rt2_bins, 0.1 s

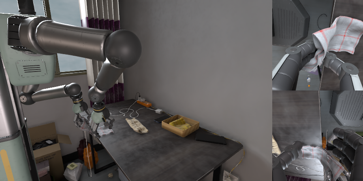R 311 -128 864, 13 29 -95, -98 -10 -17, 59, tips 0 -39 145, 23 37 146, 0 37 147, -23 37 146. L 243 87 836, 16 2 -99, 98 12 16, 0, tips 0 11 146, 23 4 145, 0 -6 149, -23 -39 146. Base. Camera 151 -872 1255, 43 87 -23, 89 -45 -4

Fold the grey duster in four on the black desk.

0 128 128 128 128 128 128 134 128 128 128 128 128 128 128 128 128 128 128 128 125 128 128 127 131 128 255 128 128 128 128 128 128 128 128 128 128 128 128 128 128 128
